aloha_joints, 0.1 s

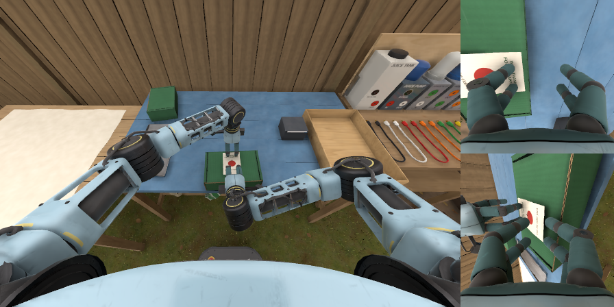R joints 60 22 -108 121 -1 -96 -76, 406 -12 911, 80 4 -60, -60 -4 -80, 22, tips 19 -19 131, 19 19 131, -19 19 131, -19 -19 131. L joints 67 2 -77 57 59 -83 -124, 558 -5 897, 12 0 -99, 99 4 12, 68, tips 19 42 131, 19 -42 131, -19 -42 131, -19 42 131. Torso joints 755. Base. Head 0 54. Camera 125 0 1446, 58 0 -81, 0 -100 0
[1.173, 0.038, -1.342, 0.992, 1.023, -1.451, -2.170, 0.61, 0.019, 0.042, 0.131, 0.019, -0.042, 0.131, -0.019, -0.042, 0.131, -0.019, 0.042, 0.131, 1.039, 0.380, -1.876, 2.113, -0.010, -1.680, -1.325, 0.20, 0.019, -0.019, 0.131, 0.019, 0.019, 0.131, -0.019, 0.019, 0.131, -0.019, -0.019, 0.131, 0.755, 0.000, 0.000, 0.000, 0.001, 0.948]

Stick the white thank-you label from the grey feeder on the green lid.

[1.164, 0.039, -1.353, 0.997, 1.007, -1.436, -2.158, 0.63, 0.019, 0.042, 0.131, 0.019, -0.044, 0.131, -0.019, -0.046, 0.132, -0.019, 0.042, 0.131, 1.042, 0.385, -1.874, 2.113, -0.007, -1.674, -1.327, 0.20, 0.019, -0.019, 0.130, 0.019, 0.019, 0.131, -0.019, 0.019, 0.131, -0.019, -0.018, 0.131, 0.755, 0.000, 0.000, 0.000, 0.002, 0.947]
